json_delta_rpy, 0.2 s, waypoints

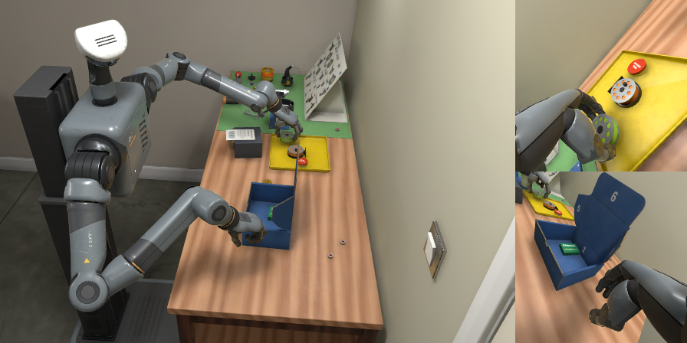R 464 -179 920, 0 8 -100, 89 45 3, 31, tips 17 23 124, 26 71 125, 6 70 125, -13 40 66. L 584 515 840, 0 14 -99, -99 12 1, 52, tips 17 -12 124, 27 -80 125, 6 -80 125, -13 -42 57. Base. Camera 523 -1127 1893, -3 80 -61, 100 5 3

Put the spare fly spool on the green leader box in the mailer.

{"right": {"position": {"x": -0.5, "y": -0.5, "z": 0.2}, "grip": 0.33, "thumb": {"thumb_x": 0.1, "thumb_y": -0.6, "thumb_z": 0.4}, "index": {"index_x": 0.1, "index_y": -0.3, "index_z": 0.2}, "middle": {"middle_x": 0.0, "middle_y": 0.2, "middle_z": 0.1}, "ring": {"ring_x": -0.2, "ring_y": 0.2, "ring_z": -0.5}}, "left": {"position": {"x": -8.0, "y": -47.6, "z": 40.9}, "rotation": {"roll": -0.1, "pitch": -0.2, "yaw": -9.3}, "grip": 0.40, "thumb": {"thumb_x": 1.0, "thumb_y": -12.7, "thumb_z": -1.2}, "index": {"index_x": -0.8, "index_y": 7.3, "index_z": -0.3}, "middle": {"middle_x": 0.0, "middle_y": 7.4, "middle_z": -1.3}, "ring": {"ring_x": 0.2, "ring_y": 0.4, "ring_z": 0.3}}, "base": {"forward": 0.0, "left": 0.0, "turn_left": -0.1}}
